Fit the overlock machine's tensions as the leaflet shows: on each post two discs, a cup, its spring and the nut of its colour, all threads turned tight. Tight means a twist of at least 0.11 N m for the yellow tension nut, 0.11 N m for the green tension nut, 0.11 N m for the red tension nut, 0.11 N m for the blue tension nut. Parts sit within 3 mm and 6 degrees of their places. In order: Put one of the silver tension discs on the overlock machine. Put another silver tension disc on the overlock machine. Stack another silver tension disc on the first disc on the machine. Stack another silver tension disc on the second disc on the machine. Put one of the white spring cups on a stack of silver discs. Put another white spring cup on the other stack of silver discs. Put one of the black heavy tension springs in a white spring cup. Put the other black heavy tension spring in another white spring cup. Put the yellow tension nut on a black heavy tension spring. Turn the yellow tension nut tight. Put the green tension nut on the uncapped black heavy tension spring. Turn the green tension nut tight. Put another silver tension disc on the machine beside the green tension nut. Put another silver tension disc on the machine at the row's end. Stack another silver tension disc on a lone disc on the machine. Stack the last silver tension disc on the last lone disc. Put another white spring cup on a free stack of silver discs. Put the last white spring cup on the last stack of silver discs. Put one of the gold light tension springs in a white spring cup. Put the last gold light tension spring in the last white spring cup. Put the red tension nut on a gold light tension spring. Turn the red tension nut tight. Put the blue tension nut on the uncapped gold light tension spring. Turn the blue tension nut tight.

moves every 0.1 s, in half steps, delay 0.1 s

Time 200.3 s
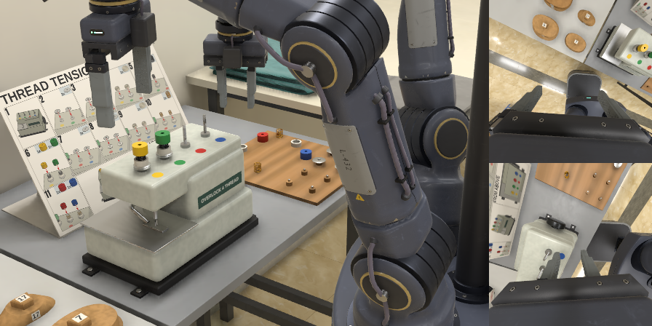C526 R496640608499600499600500492040e571561596 L458596497500600500528500596110e522563460

R573536574503462499500
R567542574503462499500
R564548575500460500500
R558554575500460500500
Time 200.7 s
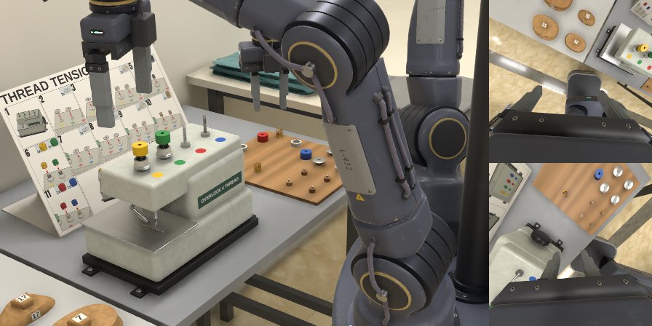C526 R511651625500600499597500524040e579562600 L458596497500600500528500596110e522563460

R555560576502460501500
R549560574503460499500
R549562576503460499500
R549562576502460501500
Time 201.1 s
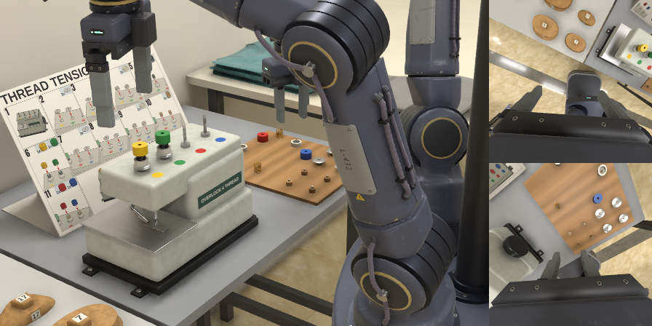C526 R522664641500600500586500551040e574562600 L458596497500600500528500596110e522563460

R551564576500460500500
R549562576500460500500
R547560575502460501500
R544564565502462501500
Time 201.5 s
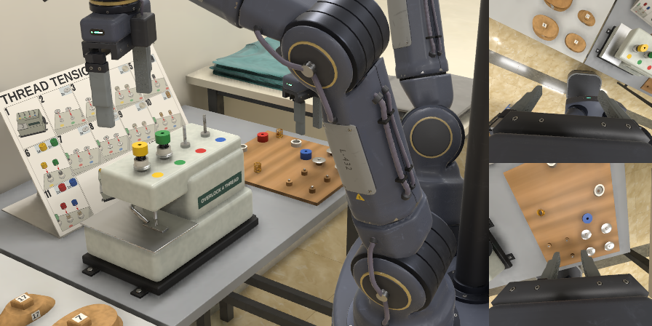C526 R531676655500600499571500571040e562565606 L458596497500600500528500596110e522563460

R532566546502470501500
R518556526502480501500
R507536511502490501500
R502520501
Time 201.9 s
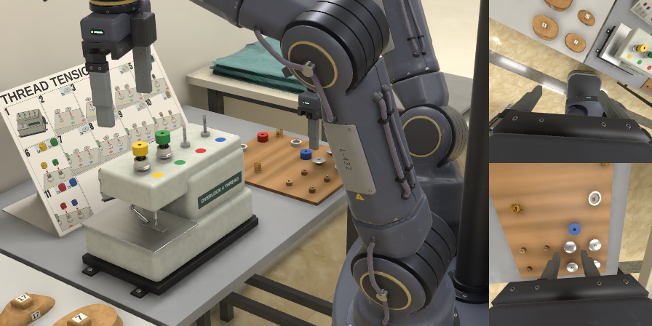C526 R535688662500600500559500581040e555571614 L458596497500600500528500596110e522563460

R501510498
hold
R501500498
hold
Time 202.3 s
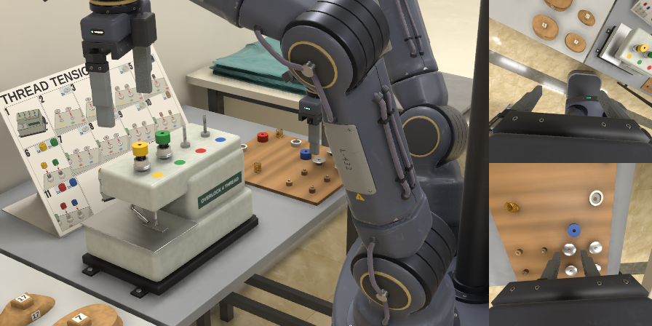C526 R535689662500600500559500581040e554571614 L458595497500600500528500596110e522563460

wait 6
R501498498
hold
hold
hold
R501504498
R499510497
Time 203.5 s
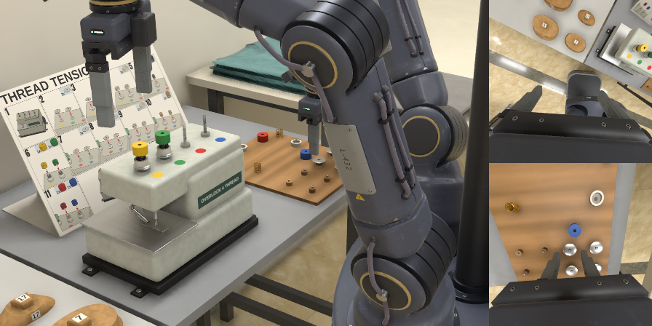C526 R535690662500600500559500581040e554572614 L458595497500600500528500596110e522563460

R499520497
R499528497
R501526498
R501516498
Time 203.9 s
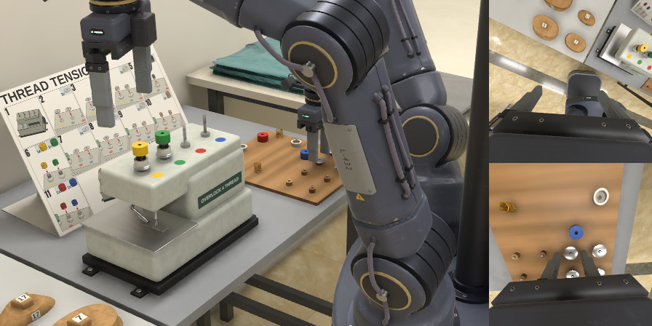C526 R534695662500600500559500581040e551574617 L458596497500600500528500596110e522563460

R501506498
hold
hold
R503498499500500500481
hold
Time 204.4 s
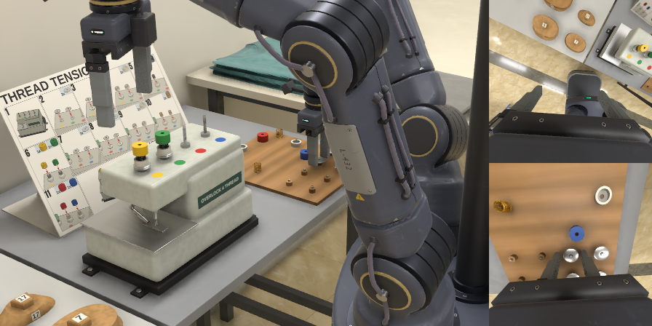C526 R534696661500600500559500581040e551574617 L458596497500600500528500596110e522563460

hold
hold
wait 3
R500498500500500500490
hold
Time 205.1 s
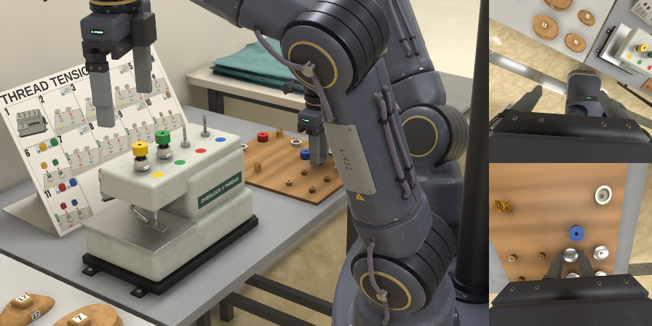C526 R534696662500600500559500581029e551575617 L458596497500600500528500596110e522563460

hold
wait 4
R503488499
R501474498
R496450492
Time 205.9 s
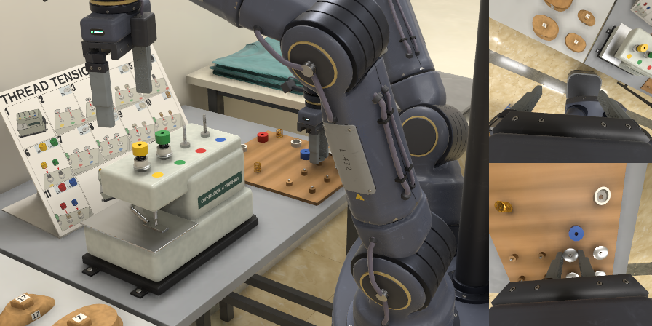C526 R534692661500600500559500581029e552573616 L458596497500600500528500596110e522563460

R488430485
R473422469
R458420452
R449422443
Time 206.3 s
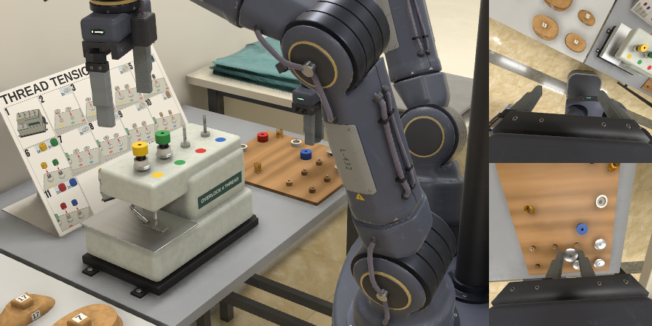C526 R529678656500600500559500581029e560566607 L458596497500600500528500596110e522563460

R446422439
R446424439
R446424439
R445428441
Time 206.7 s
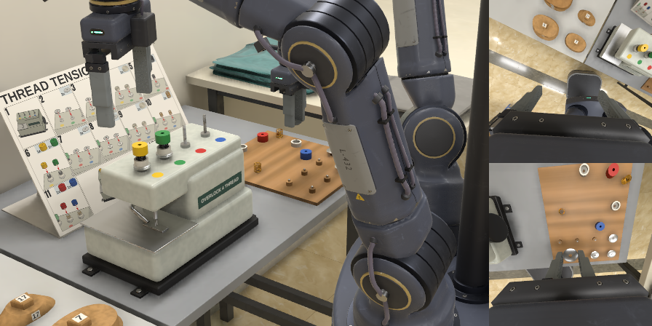C526 R517663644500600500559500581029e569563601 L458596497500600500528500596110e522563460

R444426439
R443432436
R440436433
R438446430
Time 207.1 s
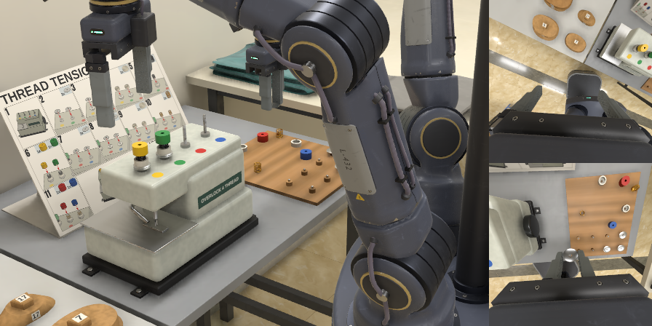C526 R505648631500600500559500581029e571562599 L458596497500600500528500596110e522563460

R435450427e469496480
R430456423
R430464425
R430474425
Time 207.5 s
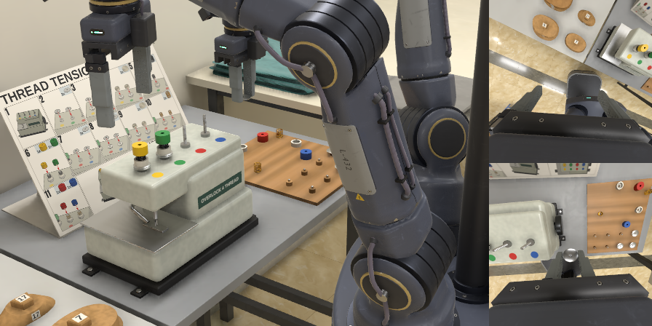C526 R488638613501600500559499581029e564561595 L458596497500600500528500596110e522563460

R429480422
R429488420
R430494423
R440502433
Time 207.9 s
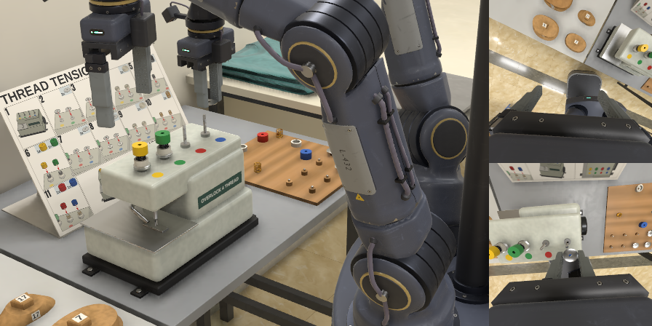C526 R475636599501600500559499581029e551563588 L458596497500600500528500596110e522563460

R450508445
R471512468
R488514485
R499512497
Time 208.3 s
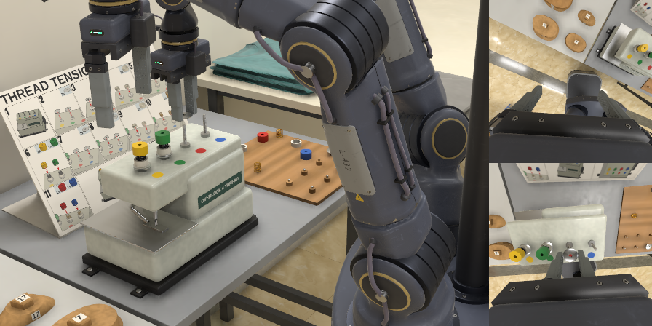C526 R467639591500600500559500581029e544564585 L458596496500600500528500596110e522563460

R500508500
hold
hold
hold
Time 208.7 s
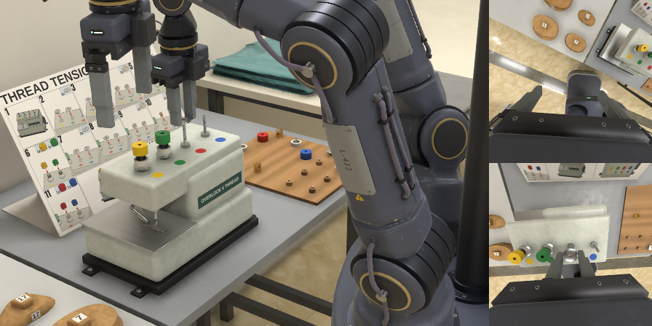C526 R467640591500600500559500581029e544565584 L458596496500600500528500596110e522563460

hold
hold
R504498501
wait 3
R502500501
R504502500
R504506500
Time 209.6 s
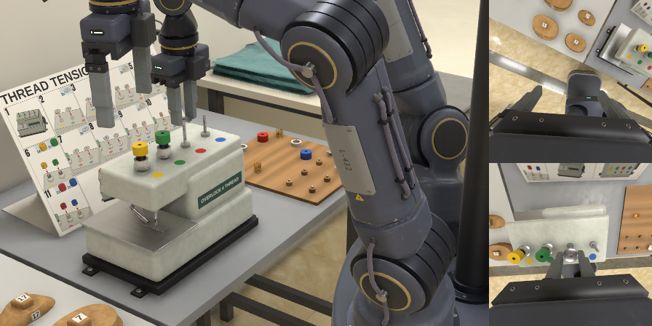C526 R467640591500600500559500581029e544564585 L458596496500600500528500596110e522563460

R503508499
R503510499
R503510499
R502510501
